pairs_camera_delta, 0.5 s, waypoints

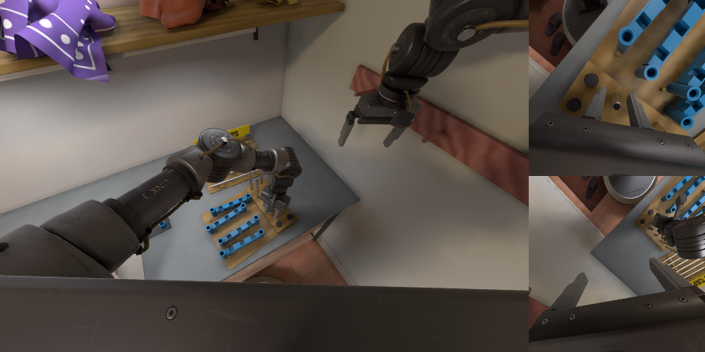R 265 -92 473, 0 57 82, -100 -2 1, 110. L 29 158 766, -14 73 67, -86 -43 29, 37. Base. Head 1 54. Camera 777, 0 -57 -82

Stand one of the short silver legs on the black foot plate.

R: position x=+0 y=+0 z=+0 | L: position x=+0 y=+0 z=+0 rotation rx=+0.0 ry=+0.1 rz=+0.0 grip=-35
